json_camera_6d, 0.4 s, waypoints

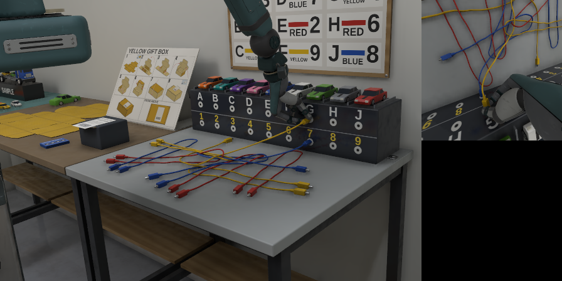R 253 -59 1227, 85 50 16, -49 66 57, 0, tips 17 37 124, 16 57 126, 7 45 63. Base. Camera 407, -7 -96 -28
{"arm": {"position": [0.253, -0.059, 1.227], "rotation": [-0.183, 0.561, -0.807, -0.491, 0.659, 0.569], "gripper": 0.000, "thumb": [0.017, 0.037, 0.124], "index": [0.016, 0.057, 0.126], "middle": [0.007, 0.045, 0.063]}, "base": [0.000, 0.000, 0.000]}

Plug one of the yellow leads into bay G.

{"arm": {"position": [0.255, -0.060, 1.229], "rotation": [-0.183, 0.561, -0.807, -0.491, 0.659, 0.569], "gripper": 0.000, "thumb": [0.018, 0.061, 0.114], "index": [0.021, 0.030, 0.113], "middle": [0.006, 0.045, 0.063]}, "base": [0.000, 0.000, 0.000]}
